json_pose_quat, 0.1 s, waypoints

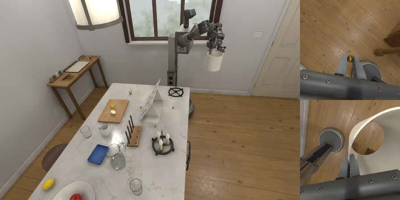R 388 -234 390, 0 0 -100, 69 -73 0, 3. L 526 93 185, 30 -38 -88, -78 -62 0, 16. Base. Camera 446 -2026 1153, -34 69 -64, 92 38 -9
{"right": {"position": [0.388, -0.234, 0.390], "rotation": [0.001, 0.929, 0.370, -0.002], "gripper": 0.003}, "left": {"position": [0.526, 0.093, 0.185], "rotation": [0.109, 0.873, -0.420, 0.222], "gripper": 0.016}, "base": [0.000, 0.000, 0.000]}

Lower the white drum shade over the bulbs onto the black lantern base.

{"right": {"position": [0.388, -0.233, 0.391], "rotation": [0.000, 0.930, 0.368, 0.002], "gripper": 0.000}, "left": {"rotation": [0.108, 0.873, -0.421, 0.223], "gripper": 0.000}, "base": [0.070, -0.003, -0.090]}
